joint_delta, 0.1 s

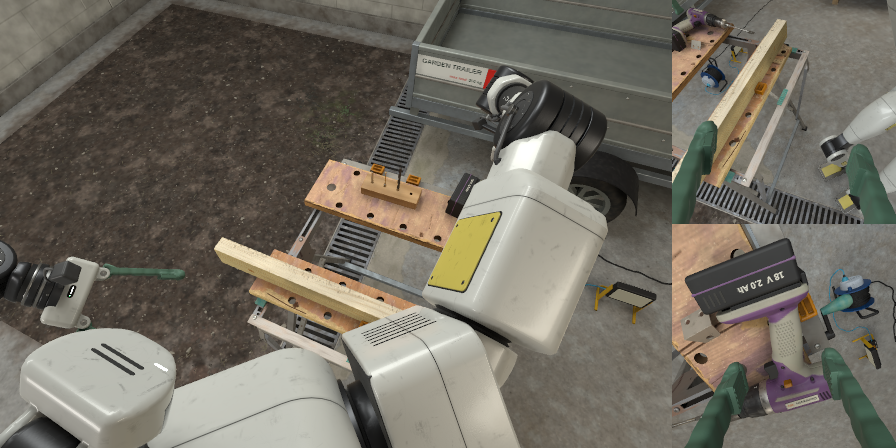R joints -28 133 0 60 -44 43 -104, 523 -777 127, -10 -10 -99, 47 -88 4, 73. L joints 111 38 -57 127 -68 27 -115, 387 31 326, -28 -70 -65, -85 50 -18, 124. Torso joints 395. Camera 52 -193 948, 53 -15 -83, -35 -94 -6

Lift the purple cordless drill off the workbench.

R473489513494517484517496 L500499500499500500500500
